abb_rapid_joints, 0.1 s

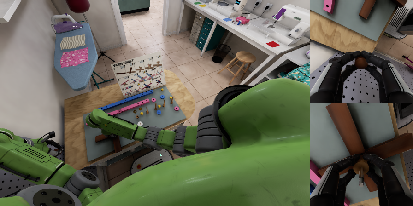R joints -48 13 25 66 134 129 27, 397 159 47, 0 1 -100, -91 42 1, 4, tips 19 -9 146, 18 11 146, -18 7 146, -18 -8 146. L joints 38 -34 89 64 105 164 90, 357 414 193, 0 0 -100, -92 -39 0, 0, tips 19 5 146, 18 -8 145, -18 -13 147, -18 12 146. Torso joints 664. Base. Camera 94 -26 785, 47 -21 -86, -42 -91 0
T_ROB_R: MoveAbsJ [-48.1,12.7,24.8,65.7,134.1,129.0,26.5], vmax, fine, tool0;
T_ROB_R: g_MoveTo 4.4;
T_ROB_R: Set_thumb [19.2,-9.4,145.9];
T_ROB_R: Set_index [18.4,11.0,146.3];
T_ROB_R: Set_middle [-18.4,6.7,146.1];
T_ROB_R: Set_ring [-18.4,-7.6,146.5];
T_ROB_L: MoveAbsJ [38.0,-34.2,88.8,63.6,105.3,164.5,90.3], vmax, fine, tool0;
T_ROB_L: g_MoveTo 0.0;
T_ROB_L: Set_thumb [19.3,5.1,145.6];
T_ROB_L: Set_index [18.4,-8.4,144.9];
T_ROB_L: Set_middle [-18.4,-12.5,146.6];
T_ROB_L: Set_ring [-18.4,12.5,146.5];
Set_torso [663.7];
Set_base [0.0,0.0,0.0];

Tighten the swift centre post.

T_ROB_R: MoveAbsJ [-48.1,12.6,24.8,65.7,134.1,129.0,26.7], vmax, fine, tool0;
T_ROB_R: g_MoveTo 0.0;
T_ROB_R: Set_thumb [18.3,-1.2,142.2];
T_ROB_R: Set_index [18.4,-3.6,140.4];
T_ROB_R: Set_middle [-18.4,-5.3,139.9];
T_ROB_R: Set_ring [-18.4,6.4,139.6];
T_ROB_L: MoveAbsJ [38.0,-34.2,88.9,63.6,105.2,164.5,90.4], vmax, fine, tool0;
T_ROB_L: Set_thumb [18.3,1.2,143.7];
T_ROB_L: Set_index [18.4,-3.2,142.8];
T_ROB_L: Set_middle [-18.4,-3.2,143.3];
T_ROB_L: Set_ring [-18.4,3.0,143.1];
Set_base [0.0,-0.1,0.0];
